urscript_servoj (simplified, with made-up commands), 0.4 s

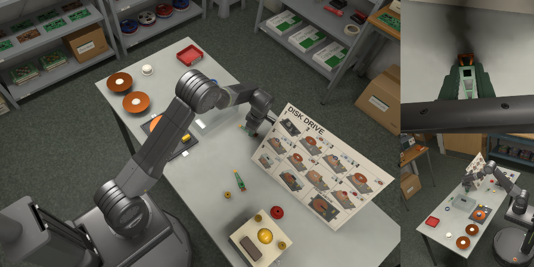R joints -5 60 61 0 59 79, 696 -5 17, -1 0 -100, -96 -27 1, 22. Torso joints 492. Base. Camera 81 -389 1100, 33 41 -85, 79 -62 1
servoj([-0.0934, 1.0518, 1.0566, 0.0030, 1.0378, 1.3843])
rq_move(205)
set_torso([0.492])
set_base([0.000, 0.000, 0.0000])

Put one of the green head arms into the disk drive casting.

servoj([-0.1523, 0.9015, 1.1440, 0.0012, 1.1000, 1.0159])
rq_move(255)
